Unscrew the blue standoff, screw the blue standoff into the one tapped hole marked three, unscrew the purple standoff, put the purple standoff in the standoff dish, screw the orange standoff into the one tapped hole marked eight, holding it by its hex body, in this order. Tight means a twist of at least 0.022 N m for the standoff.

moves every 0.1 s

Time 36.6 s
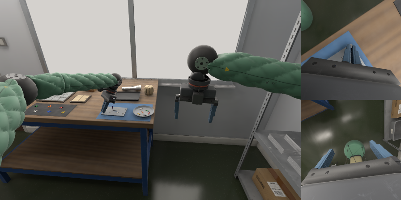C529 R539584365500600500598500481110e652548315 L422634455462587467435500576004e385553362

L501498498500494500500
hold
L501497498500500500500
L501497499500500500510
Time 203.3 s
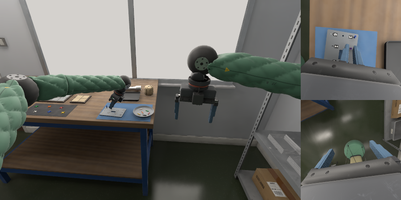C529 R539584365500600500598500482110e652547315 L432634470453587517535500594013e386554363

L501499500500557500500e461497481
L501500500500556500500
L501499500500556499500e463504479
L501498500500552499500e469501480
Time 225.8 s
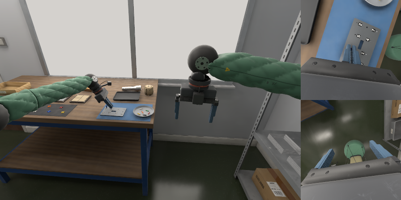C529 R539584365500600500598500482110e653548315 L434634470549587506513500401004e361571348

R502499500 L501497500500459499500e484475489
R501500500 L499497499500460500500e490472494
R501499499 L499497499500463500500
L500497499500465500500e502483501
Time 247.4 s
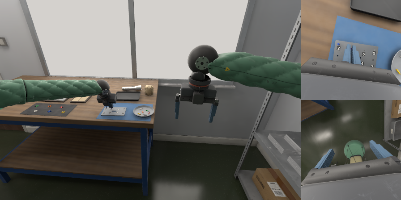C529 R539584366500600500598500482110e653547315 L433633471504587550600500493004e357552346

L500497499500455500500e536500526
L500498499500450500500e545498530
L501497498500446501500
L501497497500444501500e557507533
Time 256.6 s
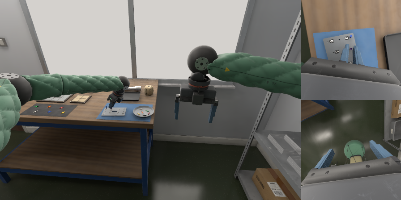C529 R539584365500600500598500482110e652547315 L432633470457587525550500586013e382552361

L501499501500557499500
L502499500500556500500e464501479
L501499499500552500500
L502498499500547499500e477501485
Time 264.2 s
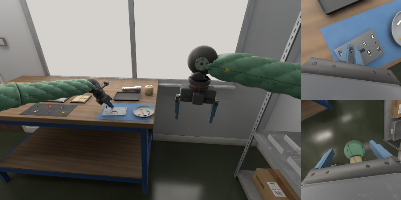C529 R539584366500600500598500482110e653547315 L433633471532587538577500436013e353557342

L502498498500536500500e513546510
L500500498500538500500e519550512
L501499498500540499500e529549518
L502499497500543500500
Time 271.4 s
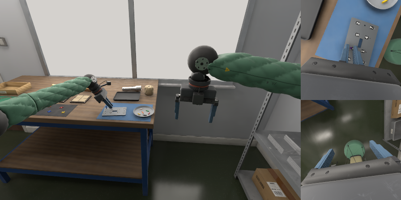C529 R539584366500600500598500482110e653547315 L433633470550587506512500401013e362577348

L502498498500549500500
L502497497500550500487
L501496497500537500500
L501496498500516501500
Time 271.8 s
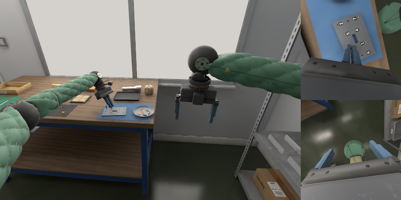C529 R539585365500600500598500482110e652547314 L433633470544586473447500415005e381578359

R499498498
L499497498
R501498499 L502497499501485501500e496497499
R502499499 L502498500501464501500
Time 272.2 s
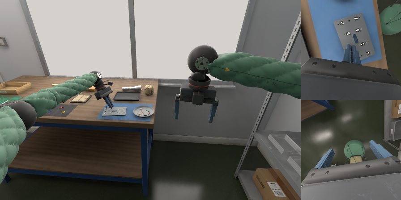C529 R539584365500600500598500481110e653547314 L434633470545587480460500408004e379577358

L500498500501452500500e458500476
R500498498 L499497500500450500500e462488477
L500497500500451500500e470471483
L501497500500456500500e481462489
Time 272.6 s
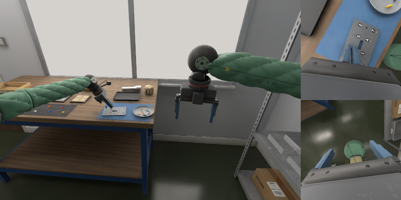C529 R539584365500600500598500482110e653547315 L434633471548587515530500405004e360570347

R502500499e496504504 L500498499500460500500e489467493
R502499499 L499498499500463500500
L498498499500465500500e500485500
L499498499500465500500
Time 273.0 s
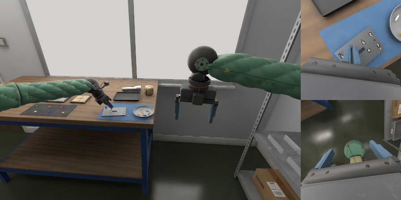C529 R539585366500600500598500482110e653548315 L433634471533586538575500434004e353558342

L500498499500467500500
R501499499 L501498499500467500500e514487511
L501498499499466500500
L501498499499466500500e521489515
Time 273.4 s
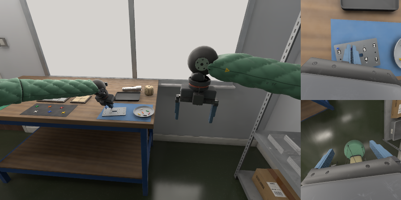C529 R539585366500600500598500482110e653548315 L433633471511587549597500477004e355551344

L501498498500463500500
L501498498500460500500
R500498499 L501498498500457500500e535499525
L500498499500451500500
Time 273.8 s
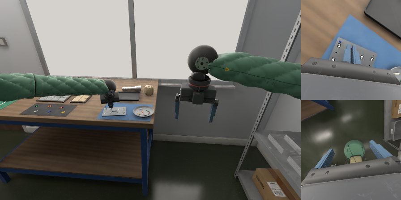C529 R539584366500600500598500482110e653548315 L432633471482587547593500537004e364547350

L500498499500446500500e552501532
L501497498500443501500
L502497498500443500500e559511531
L501497497500443500500
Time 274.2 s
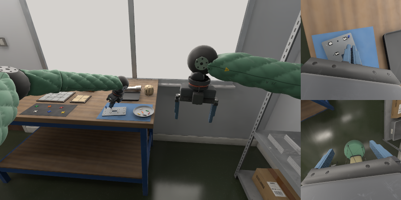C529 R539584366500600500598500482110e652548315 L432633471454587518536500593004e382547361

L501497497500443500500e559522526
L501497496500443501500
L502497496500446501500
L502498497500464500500
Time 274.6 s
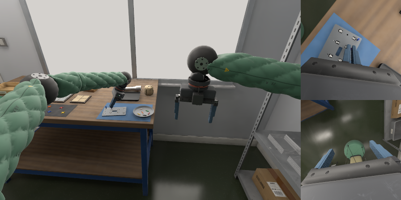C529 R538585365500600500598500482110e652547315 L432633470455587479458500591004e400555368

L502498498500486500500e527512507
hold
L501497498
hold
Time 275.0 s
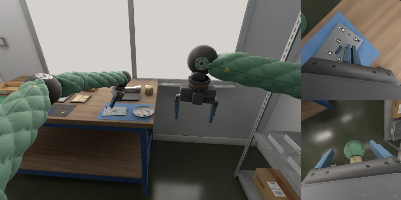C529 R538584365500600500598500482110e652547315 L432633470456587477454500589004e403555369

hold
L500498499500500500510
L500498498500500500509
hold
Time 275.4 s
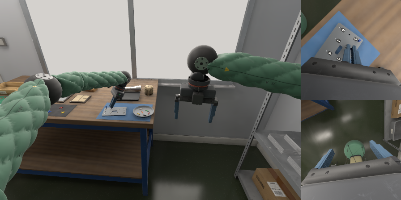C529 R538584365500600500598500482110e652547315 L432633470456587477454501589013e403556369

hold
L500497499500502500500
L500498499500521500500
L500498500500542500500e483490494
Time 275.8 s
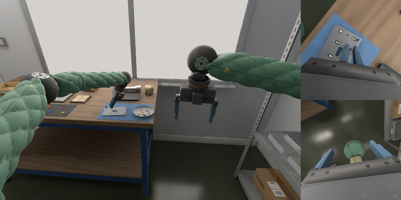C529 R538584365500600500598500482110e652547314 L432633470452587486474501596013e401554368

L500498499501554500500
L500497500501556500500
L500498500500556500500e464493484
L501499500499557500500
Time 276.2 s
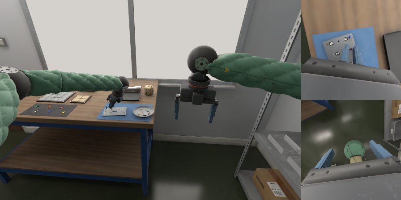C529 R539584365500600500598500482110e652548315 L432633470455586522544500590013e382547361

L501499500500556500500e462499480
L501499500500556499500
L502497500500552499500e469503481
L501498499500546500500e478503486
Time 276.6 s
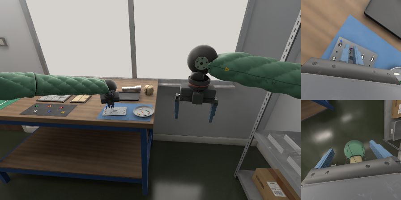C529 R539584366500600500598500482110e653548315 L433633471489586549598501522013e365545350

L502498499500537500487
L501498499500521499500
hold
hold
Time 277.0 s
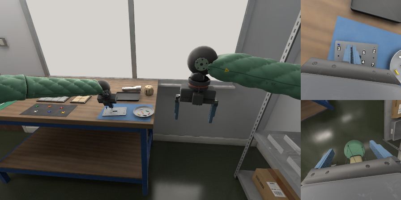C529 R539585366500600500598500482110e653548315 L433633471502586550600500495004e359547346

L500499499500492500500
R501498498 L499499499500475500500
L499499499500461500500
L500499499500454500500
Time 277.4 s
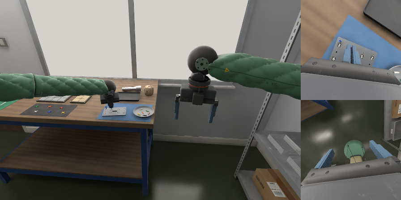C529 R539585366500600500598500482110e653548315 L432633471483587547594500535004e364547350

L500499499500450500500e547505530
L500499499500450500500
L500498498501448500500e553509529
L500498498501450500500
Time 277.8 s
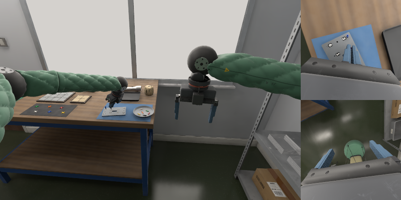C529 R539585366500600500598500482110e652548315 L432633471458587526553500585004e380547360

L501498498501449500500e554517525
L501497497500449500500
R500499498 L502496497500454501500
L502494497500473501500e534514511
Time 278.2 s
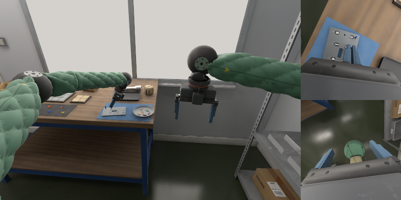C529 R538584365500600500598500482110e652547315 L432633470451587489479500598004e396553367

L501493497500490500500
L501492498
hold
hold
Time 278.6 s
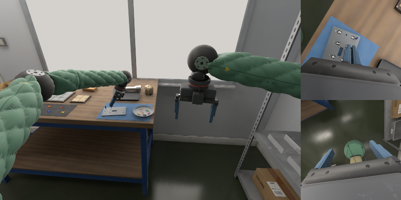C529 R538584365500600500598500481110e652547315 L432631470452587488476500597004e398552368

hold
L500499499
hold
L499498498
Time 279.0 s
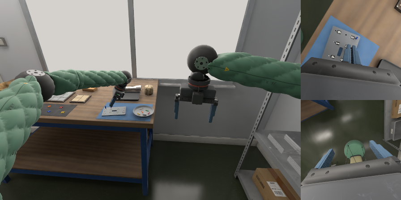C529 R538584365500600500598500482110e652547315 L432631470452587487476501597004e398552367

R501498498 L499498498
hold
hold
L501496499500501500500
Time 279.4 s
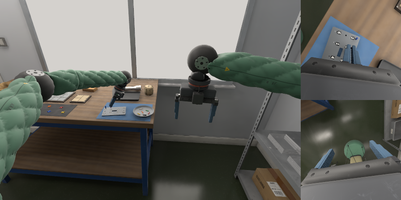C529 R538584365500600500598500482110e652547315 L431631470452587488476501597004e398552367

L504488498499504500500
L508480496496509500500
L516483493489524500500
L523492492482540500500e519498506
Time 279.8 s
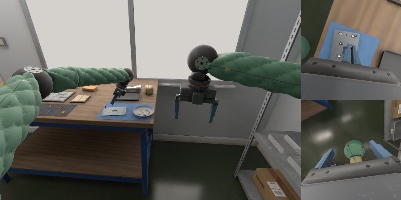C529 R539584365500600500598500482110e652547315 L436626468449586491502512599004e398549367

L526498491478547501500e521497506
L526497491477547502500e521497506
L524497491476548503500e519499506
L523496492475547504500e520498505
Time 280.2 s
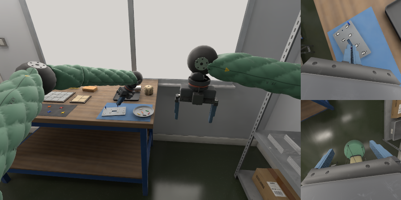C529 R538585365500600500598500482110e652548315 L446626465443582500562543565004e401545368

L523497492474546505500e523498506
L524496493472547506500
L523495495472546508500
R500499499 L523496495472545509500e526500506
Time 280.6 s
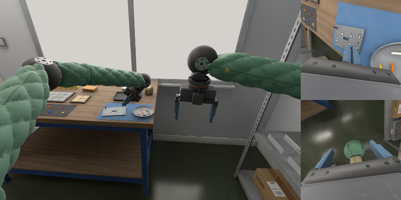C529 R538584365500600500598500482110e652548315 L456625463438578509578563492004e407541369

L523496496471544510500e529498506
L523495497471544512500e530498506
L524497497470543513500e531499505
L524499498469542514500e534502506
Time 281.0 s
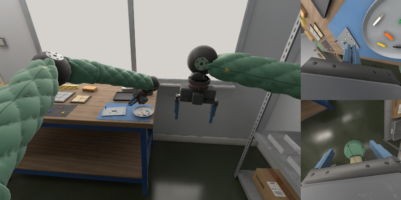C529 R538584365500600500598500482110e652548315 L466624462433572517539554425004e415537370

L524502499469541515500e535504506
L524505499468540516500e536505505
L524507500468539517500e538507505
L522508500470536517500
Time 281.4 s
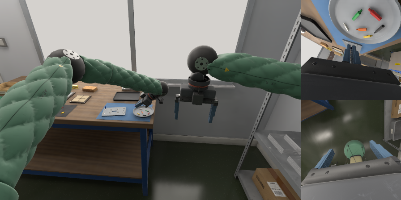C529 R538585365500600500598500482110e652548315 L477627463429566526477513404004e427536372

L514504499481522511500
L505501499493508504500
L498498499499501500500
R498498499
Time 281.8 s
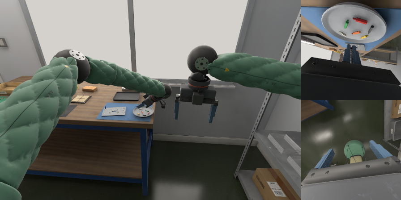C529 R538584365500600500598500482110e652548315 L479628462428564527464500407004e431536372

L499500499
L500506500e505521503
L499512500e501530504
L498514500e504528504
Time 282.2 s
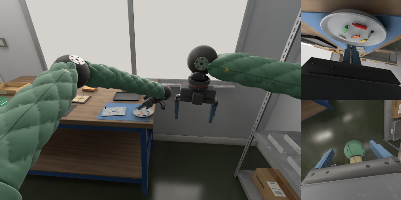C529 R538584365500600500598500482110e651548315 L479632463428564527465500406004e430540373

L499512500
L500507499
L499504499500501500510
L499502499500501500509
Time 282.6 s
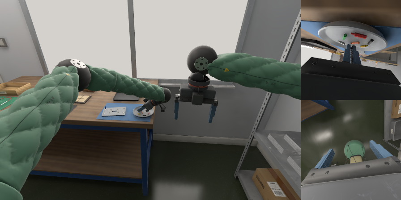C529 R538585365500600500598500482110e652548315 L479635463428564528464500407004e430544373

L499500499500500500500
hold
hold
hold
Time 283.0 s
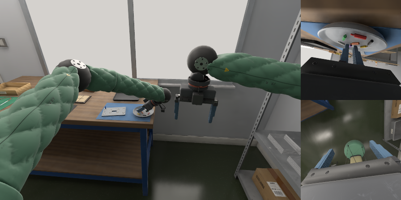C529 R538585365500600500598500482110e652548315 L479636463428564528464500407013e430544373

L500491499
L500485498499504499500
L504487496496521495500
L509494494494539492500e459485493
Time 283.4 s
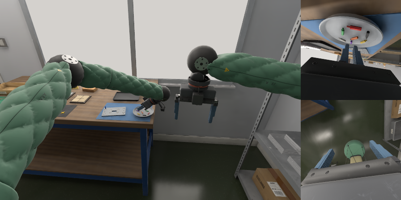C529 R538585365500600500598500482110e651548315 L480632462434567534453499412013e425540372

L512499491496549494500e444496490
L514502491500548497500e449508491
L509503493501532499500e467510494
L504500497
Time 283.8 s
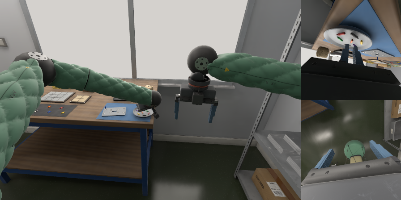C529 R539584366500600500598500482110e652548315 L486633460469571564410500456013e404537368

R501500500 L503500499500503500500
L501499500
hold
L499497498
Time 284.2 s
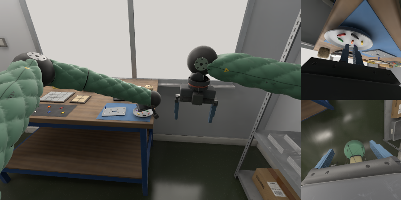C529 R538585365500600500598500482110e652548315 L485633460470571564410500457013e403537367

hold
L499501499500499500500
L499505500
R500499499 L499507500500499500500
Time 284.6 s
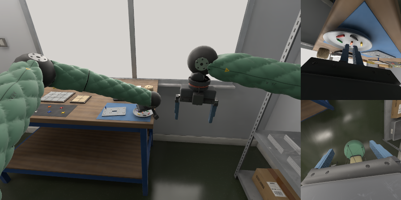C529 R539585366500600500598500482110e652548315 L485635460469571564410500457013e403538368

L499506499500499500500
L500503498500499500500
L500500498
L500498499
hold
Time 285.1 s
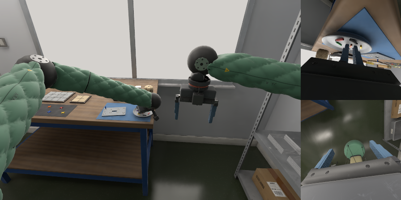C529 R539585365500600500598500482110e652548315 L485636460469571563410500455013e404539368

hold
hold
L500498499500500500487
hold
hold
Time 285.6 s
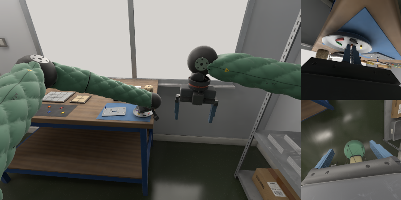C529 R538585365500600500598500482110e652548315 L485636460469571563410500456005e404539368

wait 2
L500496499
L500493499
L500490499
L499489499
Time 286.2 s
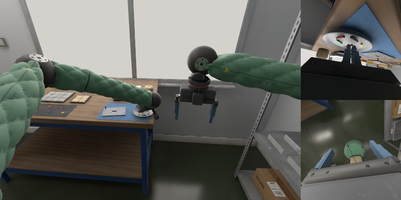C529 R538585365500600500598500482110e652548315 L485634460469571563410500456005e403538368

L499492498
hold
hold
hold
hold
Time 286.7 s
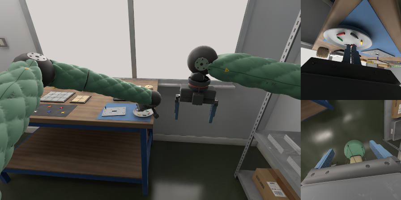C529 R539585365500600500598500482110e652548315 L485633460469571563410500456005e403538367

L494488501504492492500
L487478502508483484500
L479477503512475475500e477510494
R499498499 L474481504515468467500e472518493
